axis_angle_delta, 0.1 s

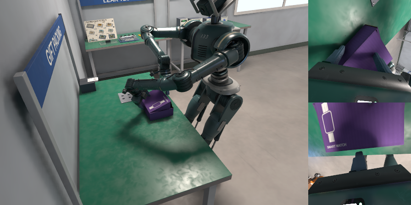R 325 4 93, 2 31 -95, 1 -95 -31, 0. L 472 -11 57, -42 -37 -82, -63 -53 57, 86. Base. Camera 717 1051 718, -23 -82 -53, -95 31 -6

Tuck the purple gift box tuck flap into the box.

right position: 2.1 0.0 0.4; rotation: -0.04 1.00 -0.03 1.5
left position: -0.1 0.0 -1.3; rotation: 0.75 -0.64 0.14 2.1; gripper: 8.4
base: 0.0 0.0 0.0
